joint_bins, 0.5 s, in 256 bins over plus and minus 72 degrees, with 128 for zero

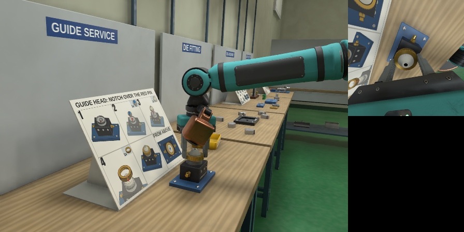R joints -26 -10 111 0 79 -121, 499 214 90, 0 0 -100, -55 -84 0, 57. Camera 5 847 368, 67 -72 -20, -73 -68 3

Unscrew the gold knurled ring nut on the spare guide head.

128 128 128 128 128 63 107
